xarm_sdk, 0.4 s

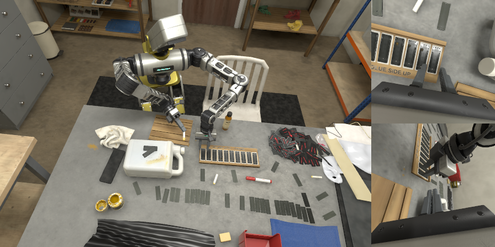R 420 45 814, 83 40 -38, 40 6 92, 1. L 516 140 743, 29 -9 -95, -31 -95 0, 33. Base. Camera 1096 -170 1848, -56 18 -81, 25 97 4
right.set_servo_cartesian([419.6, 45.4, 814.4, 112.8, -6.3, 113.4])
right.set_gripper_position(11)
left.set_servo_cartesian([516.2, 139.9, 743.2, 180.0, -17.6, -18.1])
left.set_gripper_position(253)
base.move(0.0, 0.0, 0.0)

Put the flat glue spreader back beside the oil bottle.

right.set_servo_cartesian([419.7, 45.4, 814.2, 112.8, -6.4, 113.3])
right.set_gripper_position(2)
left.set_servo_cartesian([516.2, 140.0, 756.9, 180.0, -17.6, -18.1])
base.move(-0.2, 0.0, 0.0)
